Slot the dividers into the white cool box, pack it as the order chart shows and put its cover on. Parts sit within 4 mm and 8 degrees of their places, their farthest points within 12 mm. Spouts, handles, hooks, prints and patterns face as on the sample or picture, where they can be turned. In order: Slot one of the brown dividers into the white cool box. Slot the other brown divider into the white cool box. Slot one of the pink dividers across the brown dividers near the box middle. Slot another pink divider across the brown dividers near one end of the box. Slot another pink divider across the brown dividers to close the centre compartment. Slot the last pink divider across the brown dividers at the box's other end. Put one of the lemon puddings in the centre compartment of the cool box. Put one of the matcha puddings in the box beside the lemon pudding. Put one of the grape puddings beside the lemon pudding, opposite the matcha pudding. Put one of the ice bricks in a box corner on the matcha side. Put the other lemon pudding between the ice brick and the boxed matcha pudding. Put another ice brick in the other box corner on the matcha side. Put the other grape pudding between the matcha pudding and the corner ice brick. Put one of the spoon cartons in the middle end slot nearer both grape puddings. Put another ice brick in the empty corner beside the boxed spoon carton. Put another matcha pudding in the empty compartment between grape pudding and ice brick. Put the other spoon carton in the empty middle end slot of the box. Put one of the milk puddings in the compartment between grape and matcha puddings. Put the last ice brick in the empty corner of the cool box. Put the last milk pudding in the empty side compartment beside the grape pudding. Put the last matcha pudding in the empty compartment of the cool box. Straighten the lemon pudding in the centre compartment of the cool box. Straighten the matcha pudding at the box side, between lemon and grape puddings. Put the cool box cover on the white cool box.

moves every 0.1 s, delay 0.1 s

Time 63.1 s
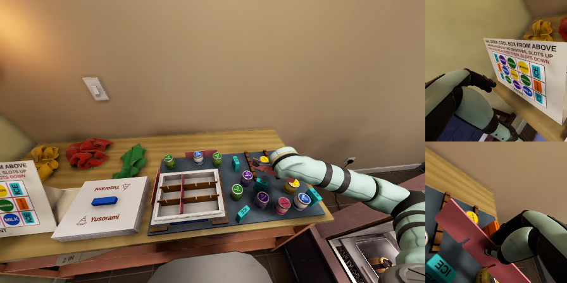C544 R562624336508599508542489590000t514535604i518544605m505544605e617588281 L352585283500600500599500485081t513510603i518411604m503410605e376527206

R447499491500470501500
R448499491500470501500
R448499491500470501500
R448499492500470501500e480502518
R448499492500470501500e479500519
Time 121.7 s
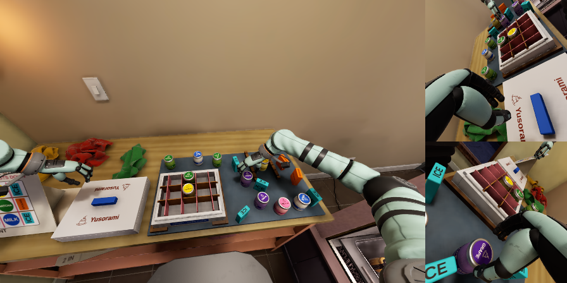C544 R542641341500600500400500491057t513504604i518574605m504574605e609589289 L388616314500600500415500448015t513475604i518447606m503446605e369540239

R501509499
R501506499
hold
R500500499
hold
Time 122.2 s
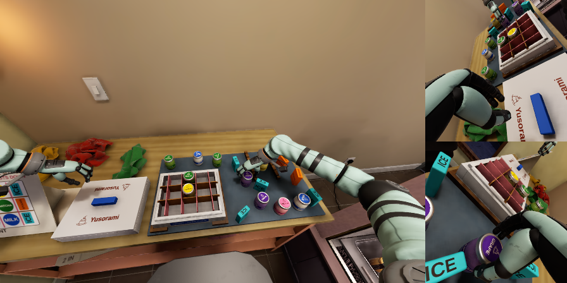C544 R542645341500600500400500491057t513504604i518574605m504574605e609591289 L388616314500600500415500448015t513475604i518447606m503446605e369540239

hold
Rt500503500i500497500m500497500
Rt500506500i500495500m500495500
Ri500495500
Rt500505500i500495500m500495500
Rt500505500i500495500m500495500
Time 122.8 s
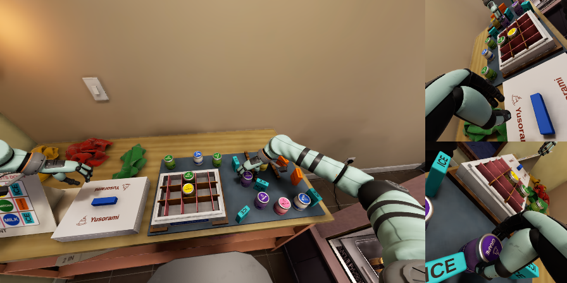C544 R542645341500600500400500491048t513509604i518569605m504569605e608591289 L388616314500600500415500448015t513475604i518447606m503446605e369540239

Rt500499500i500495500m500495500
Rt500499500i501500500m500495500
Rt500508499i500496499m500498499
Rt501518498i500491499m500497499
Rt501525496i499486498m500495499
R501497499t501523496m500494498
R501491499t501523495i499485497m500491498
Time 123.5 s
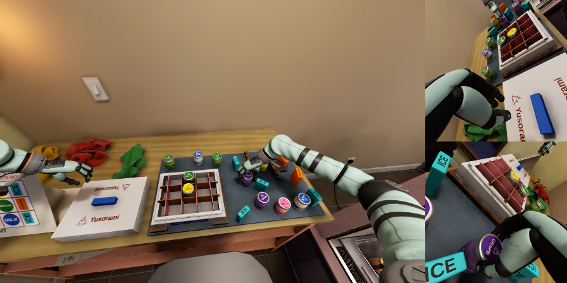C544 R542646341500600500400500491042t513511604i518566605m504566605e608591289 L388616314500600500415500448015t513475604i518447606m503446605e369540239

R500482499
R497471497
R492461494
R480461488
R468466482500499500500
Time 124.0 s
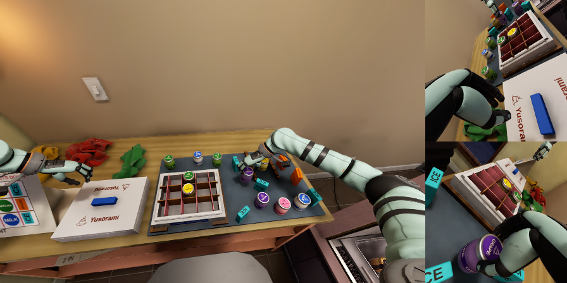C544 R541634340500600500400500491042t513512604i518566605m503566605e611585290 L388616314500600500415500448015t513475604i518447606m503446605e369540239

R460477477
R455487475
R453494474
R453497473
R454498473
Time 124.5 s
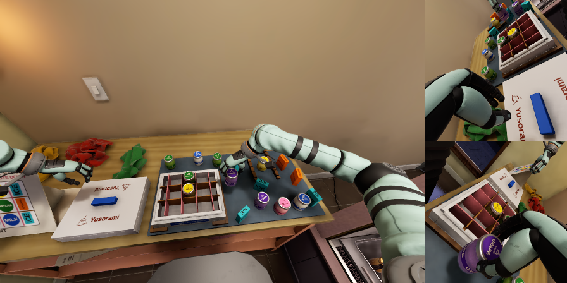C544 R518624328501600500400501490042t513512604i518566605m503566605e604583297 L388616314500600500415500448015t513475604i518447606m503446605e370540239

R454498473
R453498473500499501500
R454498474e462512513
R457498475
R462498478
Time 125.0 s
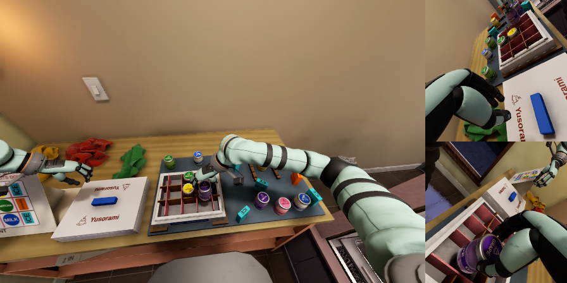C544 R492624313501600500401501489042t513512604i518566605m503566605e586588305 L388616314500600500415500448015t513475604i518447606m503446605e370540239

R474499484
R485501490
R494500494
hold
R502498499
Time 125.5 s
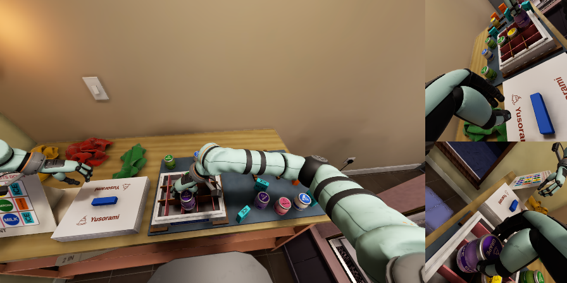C544 R479625306500600500401500489042t513512604i518566605m503566605e575590308 L388615314501600500415500448015t513475604i518447606m503446605e370540239

hold
hold
hold
R501501500
R501504500
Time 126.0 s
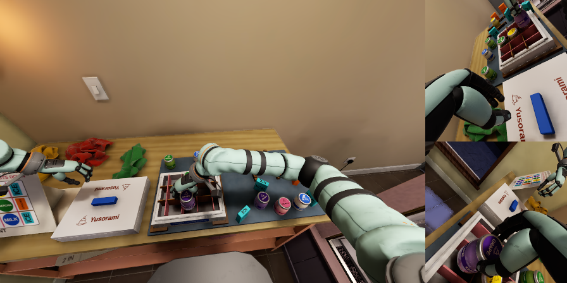C544 R479625306500600500401500489042t513512604i518566605m503566605e575590307 L388615314501600500415500448015t513475604i518447606m503446605e370540239

R501507500
R501509499
R502512499
R502515499
R501515499
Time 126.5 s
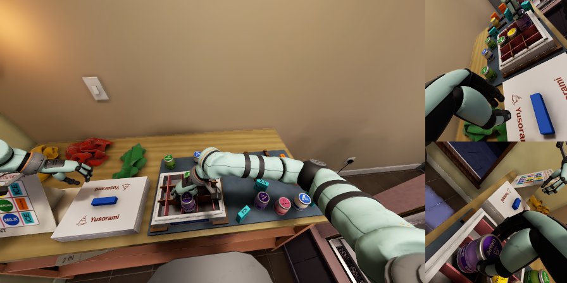C544 R479631306500600500401500489042t513512604i518566605m503566605e575593306 L388615314500600500415500448015t513475604i518447606m503446605e370540239

R501515499
R501513499
R501510499
R501506499
R501503499
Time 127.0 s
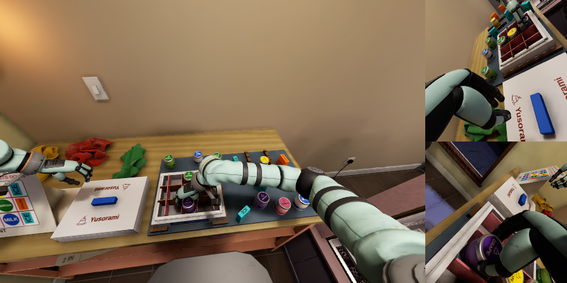C544 R479639306500600500401500489042t513512604i518566605m503566605e575598303 L388615314500600500415500448015t513475604i518447606m503446605e370540239

R501501499
R501500499
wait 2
Rt501512499i500492499m500496499
Rt501500500i500499500m500499500
Rt500499500i500501500m500501500
Rt500499500i500502500m500502500
R502498499t500499500i500502500m500503500
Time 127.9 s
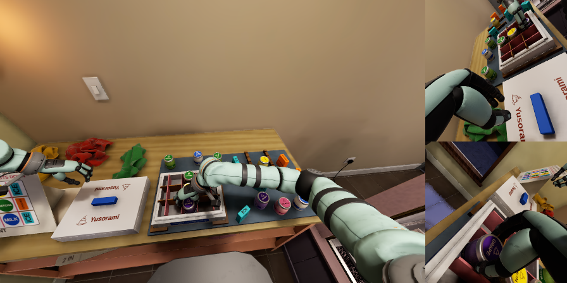C544 R479641306500600500401500489045t513509604i518567605m503567605e574599302 L388615314501600500415500448015t513475604i518447606m503446605e370540239

R502496499t500498500i500503500m500503500
R501489499t500494500i500507500m500506500
R502480500t500495500i500506500e501492504
R510470502500497500500t500497500i500503500e507485507
R520464505500493500500
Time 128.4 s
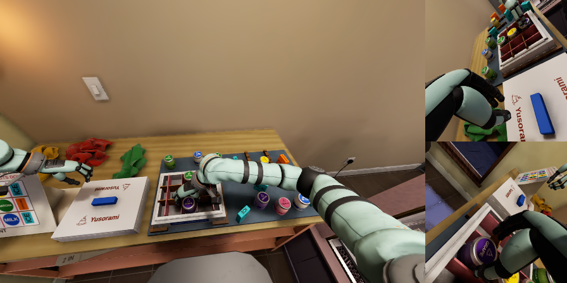C544 R481633307500600500401500488057t513504604i518574605m503574605e576595304 L388616314501600500415500448015t513475604i518447606m503446605e370540239

R534472510500489500500
R545482513500485500500
R550491515500483500500
R551497516499483500500
R552499516499483500500
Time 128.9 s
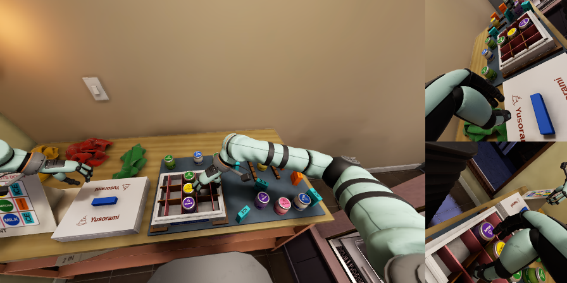C544 R501625314499600501407500464057t513504604i518574605m503574605e590586304 L388616314500600500415500448015t513475604i518447606m503446605e370540239

R552499515500483499500e524493489
R551499515500482499500
R551500516500482499500
R552499516500483499500
R552500516500483499500
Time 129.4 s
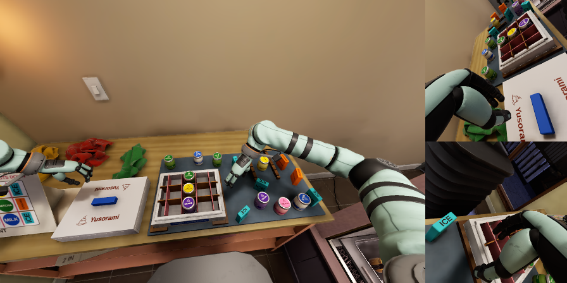C544 R528625323499600500423500436057t513504604i518574605m503574605e603581299 L388616314501600500415500448015t513475604i518447606m503446605e370540239

R552500516500483500500
R551502515500483499500
R545509513500485499500
R536517510500488499500
R522519506500492499500
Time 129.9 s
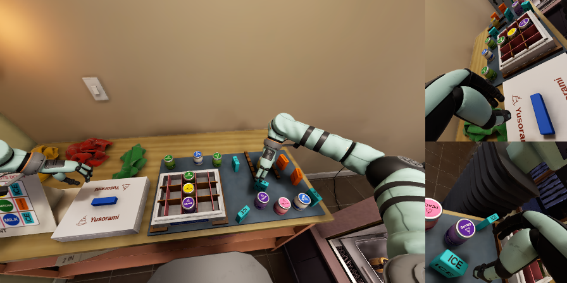C544 R554628331499600500445499416057t513504604i518574605m503574605e609576296 L388615314500600500415500448015t513475604i518447606m503446605e369540239

R509517502
R503510500
hold
hold
hold
R501501499t500506500i500494500m500494500
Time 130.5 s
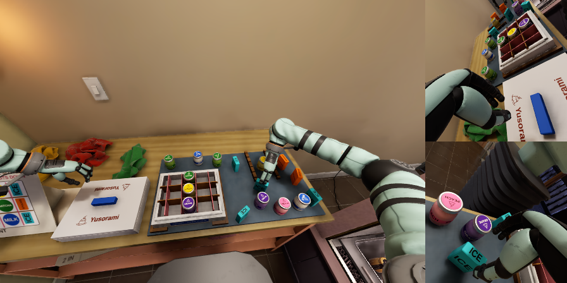C544 R558634333500600500449500414057t513504604i518574605m503574605e608579296 L388615314500600500415500448015t513475604i518447606m503446605e370540239

R501502499t500512500i500489500m500489500
R501503499t500506500i500497500m500498500
R501503499t500501500i500499500m500499500
R500503499t500503500i500497500m500496500
R500504499i500495500m500495500
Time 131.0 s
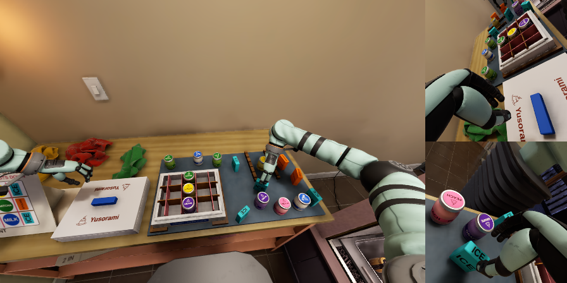C544 R558636333500600500449500414044t513511605i518568605m503569605e607580296 L388616314500600500415500448015t513475604i518447606m503446605e369540239

R501511499t500504500m500495500
R501517499501499500500t500506499i500496499m500498499
R500517499t501514497i500491498m500495498
R500513499500500500500t500501500i500501500m500499500
R501510499t500497501i500503501m500501501
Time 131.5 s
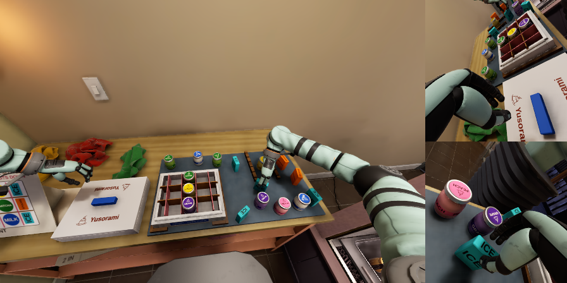C544 R558643333500600500450500413025t513522603i518558604m503561604e605584295 L388615314500600500415500448015t513475604i518447606m503446605e369540239

R501507499
hold
Rt500498500
R500499499
hold
R501499499t500504500i500497500m500497500
Rt500505500i500495500m500495500
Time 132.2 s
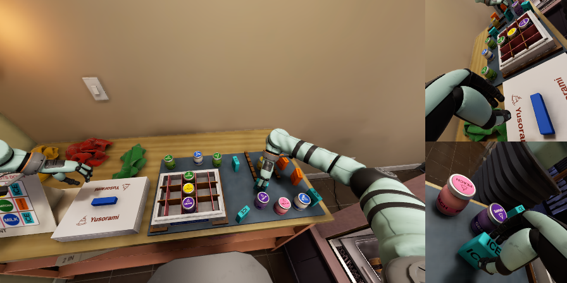C544 R558646333500600500450500414034t513516605i518563605m503563605e604586295 L388615314500600500415500448015t513475604i518447606m503446605e369540239

Rt500505500i500495500m500495500
Rt500505500i500494500m500495500
Rt500504500i500494500m500495500
Rt500504500i500494500m500495500
Rt500504500i500494500m500494500
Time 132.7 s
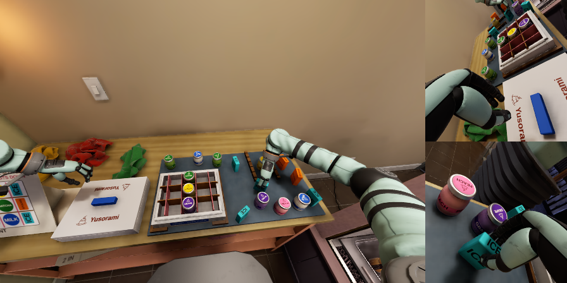C544 R558646333500600500450500414021t513522605i518555606m503556605e604586295 L388615314500600500415500448015t513475604i518447606m503446605e369540239

Rt500499500i500499500m500494500
Rt500504499i500497499m500499499
Rt501512496i500493497m500498498
Rt502519494i499490496m501497497
Rm501495498
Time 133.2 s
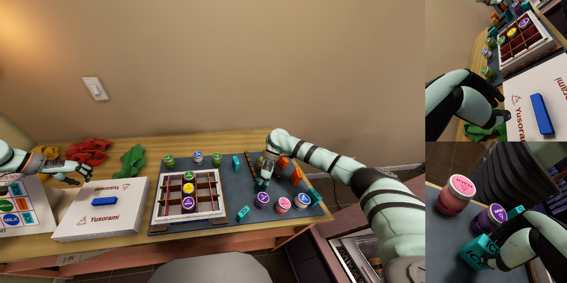C544 R558646333500600500450500414017t513523605i518552605m503553605e604586295 L388616314500600500415500448015t513475604i518447606m503446605e370540239

R500497499i499489496
R500491499t501516495
R500484499
R498473499500501500500
R493465499500504500500
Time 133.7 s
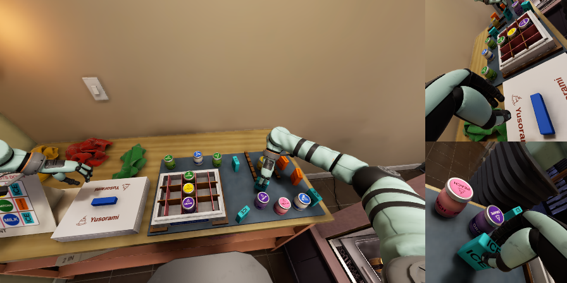C544 R558643333500600500450500414015t513524604i517552605m504553605e605584295 L388615314500600500415500448015t513475604i518447606m503446605e369540239

R481464501500509500500
R470467503500514500500
R463476504500518500500
R460487505500519501500
R459493505500520501500
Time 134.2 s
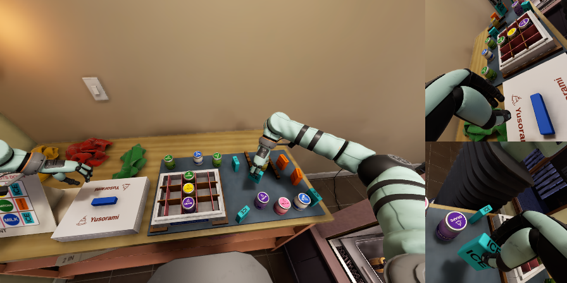C544 R545626334501600500433501426015t513524604i517552605m504553605e605577299 L388615314500600500415500448015t513475604i518447606m503446605e369540239

R459497505500520501500
R459499504500519501500
R459499504501520501500
R459499505501520501500
R460499505501519501500
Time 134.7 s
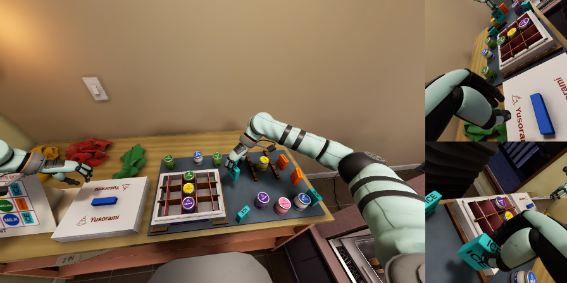C544 R522625337501600500411501455015t513524604i517552605m504553605e597580303 L388616314500600500415500448015t513475604i518447606m503446605e370540239

R463499504501518501500
R467499503500516501500
R477501502500512501500
R487503501501507500500
R495501500501503500500
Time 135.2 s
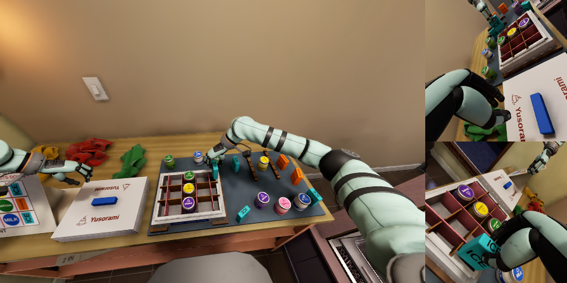C544 R503625339500600499401500485015t513524604i517552605m504553605e588582307 L388616314500600500415500448015t513475604i518447606m503446605e370540239

R499499499
R501499499
hold
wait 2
R502499499500501501500
R502500499500503501500
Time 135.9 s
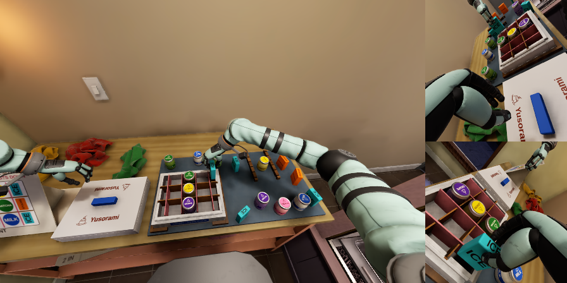C544 R501626339500600500401500487015t513524604i517552605m504553605e586583307 L388616314500600500415500448015t513475604i518447606m503446605e370540239

R502502498500502501500
R502504498
R501507499
R501510499t503516495i500490497
R501513499
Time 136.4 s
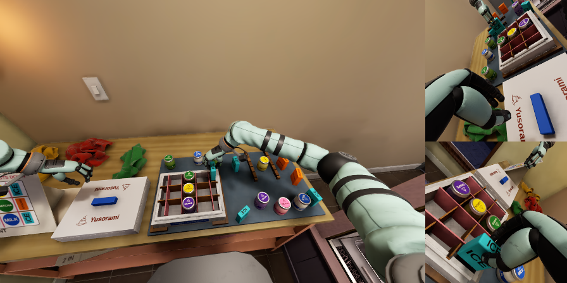C544 R502629339499600500401499490015t513524604i517552605m504553605e587585306 L388616314500600500415500448015t513475604i518447606m503446605e370540239

R501515499
R501516499
R501515499
R501513499
R501511499
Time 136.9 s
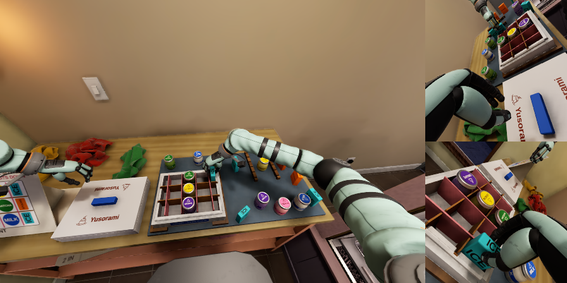C544 R502637339499600500401499490015t514525604i518552605m504553605e586589304 L388616314500600500415500448015t513475604i518447606m503446605e370540239

R501507499
R501504499
R501502499
R501501499
hold
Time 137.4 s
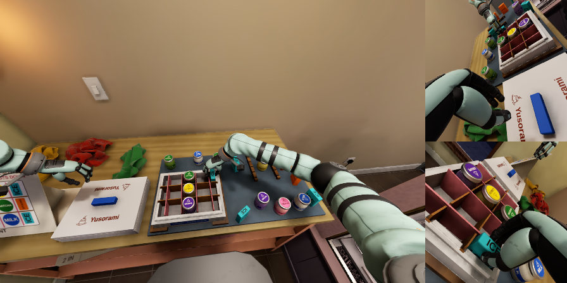C544 R502642339499600500401499490015t514525604i518552605m504553605e585592303 L388616314500600500415500448015t513475604i518447606m503446605e370540239

hold
Rt501512496i499492497m500496498
R501498499t500504499i500497499m500499499
Rt500499500i500501500m500501500
Rt500499500
R501497499t500498500i500502500m500502500
R502495499t500498500i500502500m500503500
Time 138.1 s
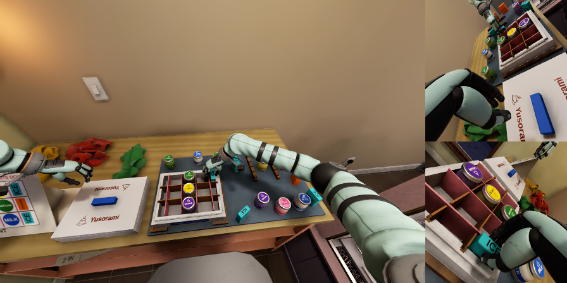C544 R502642339499600500401499490019t513523604i518554605m504554605e585592303 L388616314500600500415500448015t513475604i518447606m503446605e370540239

R501488499t500495500i500507500m500507500
R503482500t500490500i500512500m500511500
R516480505500502500500t500485500i500516500m500515500
R531481510500504499500t499487500i500514500m500513500
R542488514500506500500
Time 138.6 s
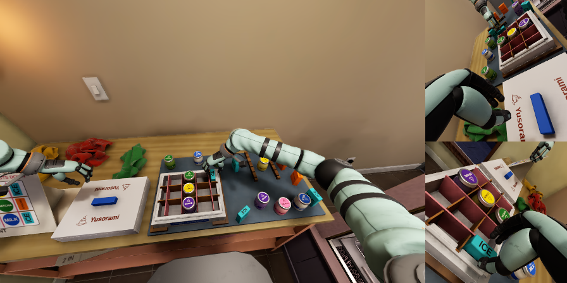C544 R505636340499600500400499491039t513513604i518565606m504565605e588588304 L388616314501600500415500448015t513475604i518447606m503446605e370540239

R549496516500507500500
R552499517500507500500i499501500
R552499517500506500500t500499500
R551499518500506499500
R550499518500507499500
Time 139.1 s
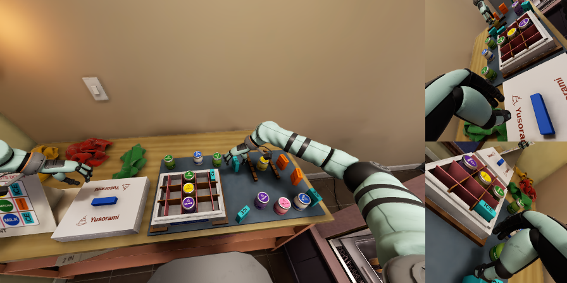C544 R530633350499600500400499503056t512505604i518574606m504573605e602584298 L388615314500600500415500448015t513475604i518447606m503446605e369540239

R551499517500507500500
R551498517500507500500
R548499516500506499500
R543499514500506499500
R532499511
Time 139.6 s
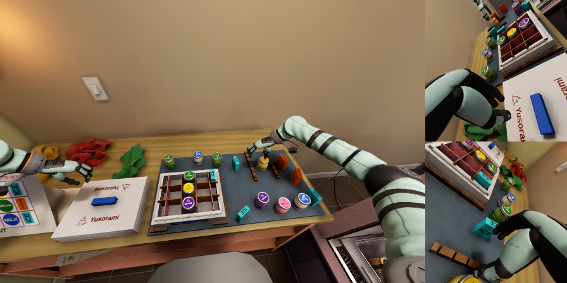C544 R557633360499600500401500516057t512504604i517574606m504573605e609581293 L388615314500600500415500448015t513475604i518447606m503446605e369540239

R521498507501503500500
R510498503
hold
hold
hold
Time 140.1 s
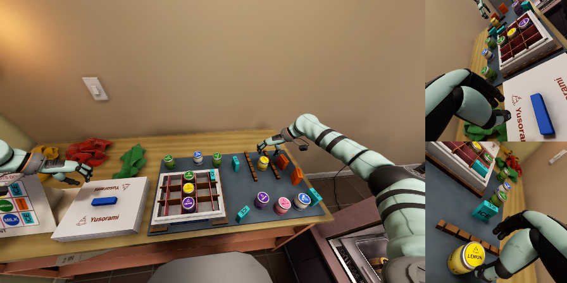C544 R568633364499600500402499521057t512504604i517574606m504573605e610581292 L388615314500600500415500448015t513475604i518447606m503446605e369540239

hold
R500504498
R500510498500500499500
R500516499
R500519499
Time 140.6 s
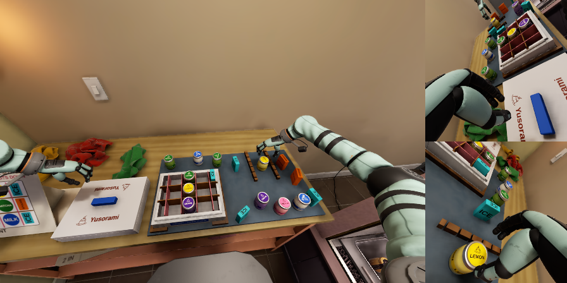C544 R567635364500600500402500521057t512504604i517574606m504573605e610582292 L388615314500600500415500448015t513475604i518447606m503446605e369540239

R500517499500499500500
R500513499
R500510498500500500500
R501506498
R500503499
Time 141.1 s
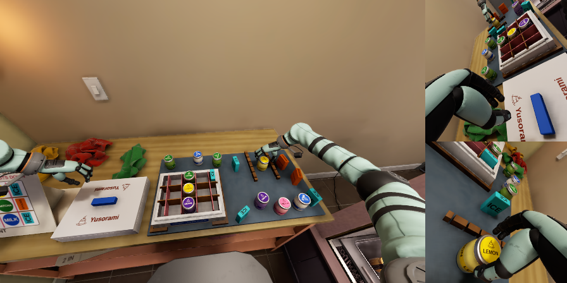C544 R567644364500600500402500520057t512504604i517574606m504573605e607586292 L388615314500600500415500448015t513475604i518447606m503446605e369540239

hold
hold
hold
R501498499t500506500i500496500m500495500
hold
Rm500495500
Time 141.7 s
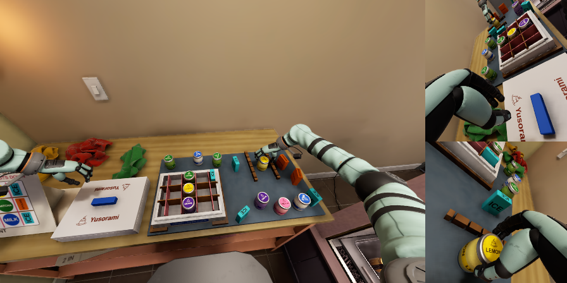C544 R567646364500600500402500520052t513507604i517572606m504571605e607587293 L388615314500600500415500448015t513475604i518447606m503446605e369540239

Rt500505500i500496500m500495500
Rt500505500i500496500m499500500
Rt500499500i500496500
Rt501500500i501500500m500499500
Rt500509499i500495499m500496499
Rt501518498i500489499m500493499
Rt501523496i499486498m500492498
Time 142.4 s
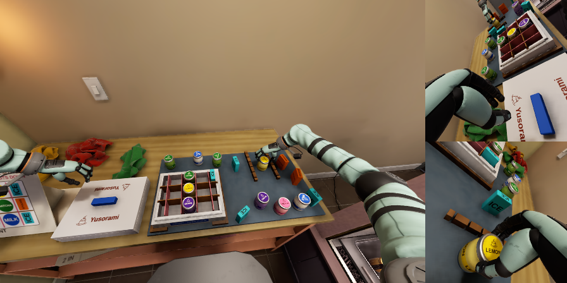C544 R567645364500600500402500520045t513511604i518568606m503568605e607587293 L388615314500600500415500448015t513475604i518447606m503446605e369540239

R500495499t501521496
R500488499t501522495i499485497m501490498
R500476499
R501465499
R498455498500502500500e511476501
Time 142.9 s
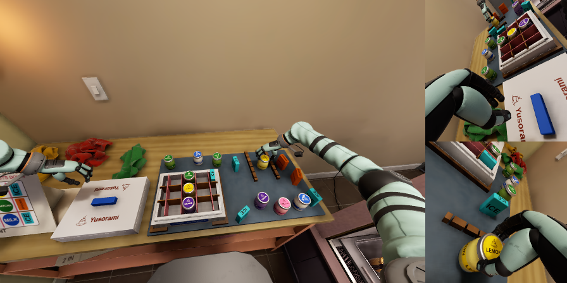C544 R567641364501600500402501520042t513513605i517566605m503567605e608585292 L388615314500600500415500448015t513475604i518447606m503446605e369540239

R495449497500504500500
R487450494499509501500
R476454491499516501500
R467463489500522500500
R461474487500525500500
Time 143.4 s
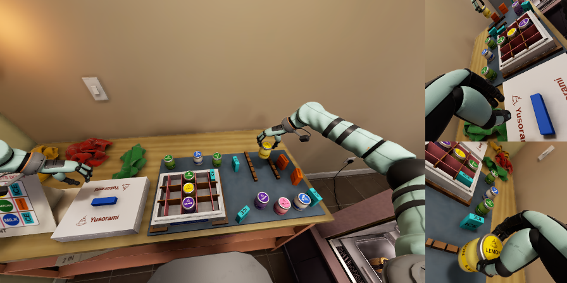C544 R561616362501600499406501534042t513512604i517566605m503567605e615571291 L388615314500600500415500448015t513475604i518447606m503446605e369540239

R458483486500527501500
R458490486500528501500
R458494485500528501500
R458497485500529501500
R458498486500529501500
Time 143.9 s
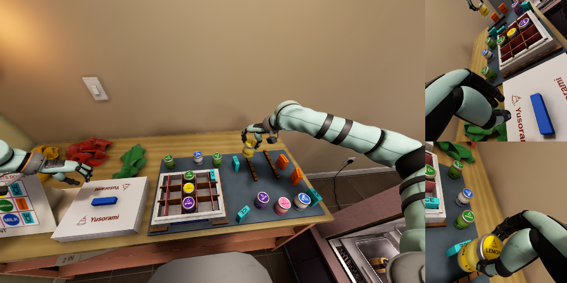C544 R536608354501600499439501579042t513512604i517566605m503567605e611564297 L388615314500600500415500448015t513475604i518447606m503446605e369540239

R458497486500529501500
R458496486500529501500
R458497486500529501500
R458498486500528500500
R459498486500528500500
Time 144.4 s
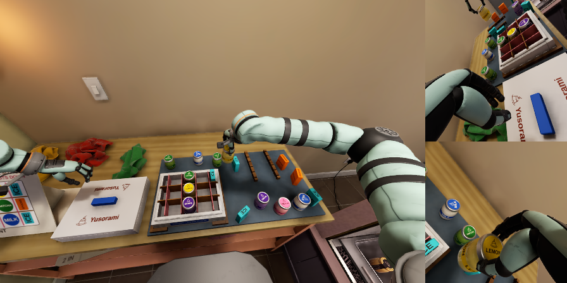C544 R515608347500600499484501599042t513512604i517566605m503567605e593564309 L388615314500600500415500448015t513475604i518447606m503446605e370540239

R460502486501529500500
R460508486501528500500
R466518488500523501500
R479530492500515501500
R492533495500508501500
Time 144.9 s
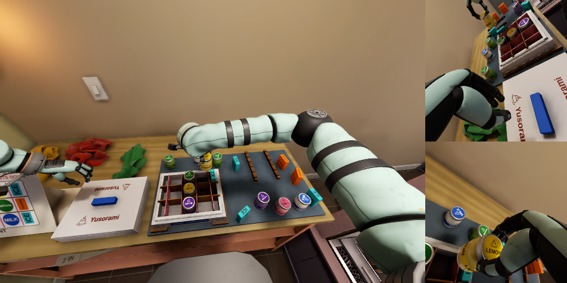C544 R493613340500600499534500594042t513512604i517566605m503567605e560559317 L388616314500600500415500448015t513475604i518447606m503446605e370540239

R499525497
R502514499
R502504499500500500500
hold
hold
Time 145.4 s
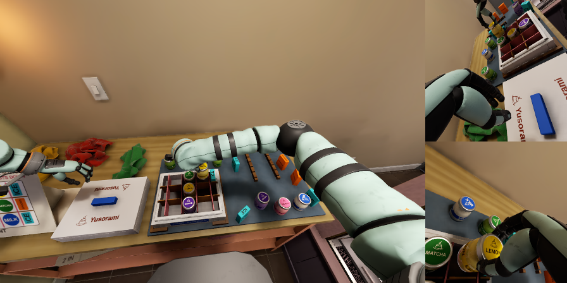C544 R490625339500600499540501591042t513512604i517566605m503567605e554566316 L388615314500600500415500448015t513475604i518447606m503446605e370540238

hold
hold
hold
hold
R502497499
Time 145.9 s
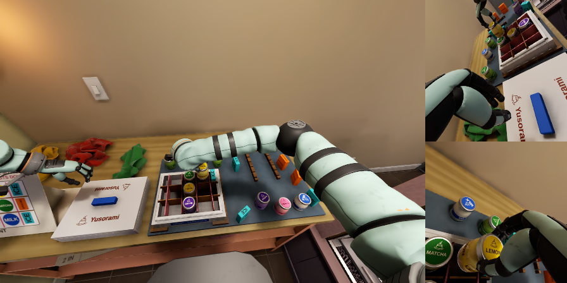C544 R491625339500600499540501591042t513512604i517566605m503567605e555566316 L388616314500600500415500448015t513475604i518447606m503446605e370540239

hold
hold
R501498499
R501499499
R501502499501500500500
